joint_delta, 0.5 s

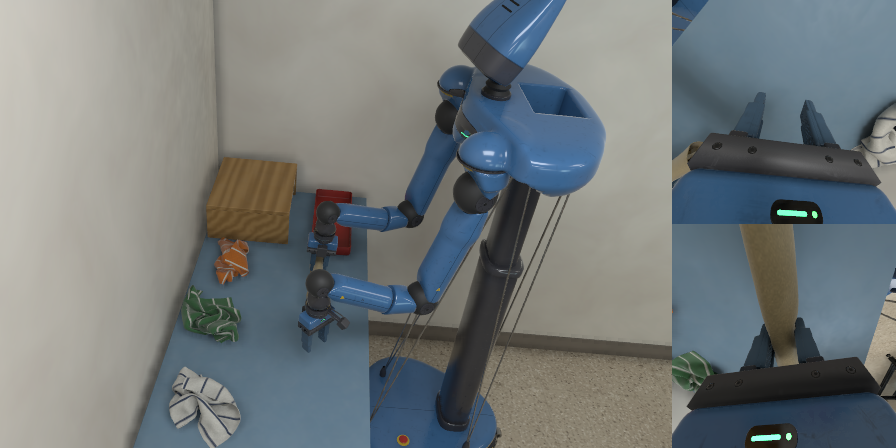R joints -26 9 101 -2 -106 -65, 460 -36 937, 7 0 -100, -100 0 -7, 31. L joints 16 8 107 0 -115 -61, 454 321 961, 0 -1 -100, 70 71 -1, 51. Torso joints 777. Base. Camera 471 1508 2245, -3 -81 -59, -100 -3 9

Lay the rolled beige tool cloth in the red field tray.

R565410626498485433498 B500500500
